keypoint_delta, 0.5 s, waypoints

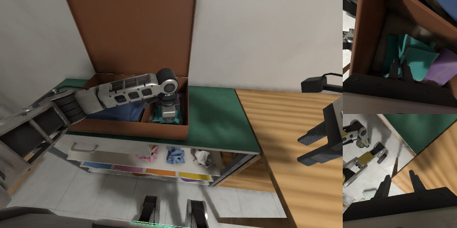R 312 251 116, 0 100 1, 60 -1 80, 50. L -15 402 333, -1 99 10, -11 -10 99, 9. Base. Head 5 48. Camera 451, 0 74 67, 100 0 0

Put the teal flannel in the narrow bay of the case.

R501500500499500500499500500 L500504501500502485500499494 B500500500
